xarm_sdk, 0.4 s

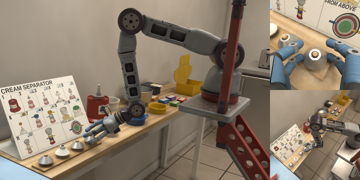R 639 296 44, 69 43 -59, 52 -85 0, 47, tips 18 -31 147, 18 31 147, -18 35 147, -18 -35 147. Base. Camera -212 1382 624, 49 -84 -25, -85 -52 8
arm.set_servo_cartesian([639.4, 295.5, 43.6, -179.7, -54.0, 31.3])
arm.set_gripper_position(316)
arm.move_thumb(18.4, -31.5, 146.9)
arm.move_index(18.4, 31.4, 146.7)
arm.move_middle(-18.4, 34.9, 147.1)
arm.move_ring(-18.4, -34.9, 147.1)
base.move(0.0, 0.0, 0.0)

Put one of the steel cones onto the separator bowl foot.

arm.set_servo_cartesian([648.4, 287.7, 113.1, -179.7, -54.0, 30.4])
arm.set_gripper_position(319)
arm.move_thumb(18.4, -31.8, 147.0)
arm.move_index(18.4, 31.7, 147.0)
arm.move_middle(-18.4, 27.8, 146.1)
arm.move_ring(-18.4, -27.7, 145.9)
base.move(0.0, -0.1, 0.0)
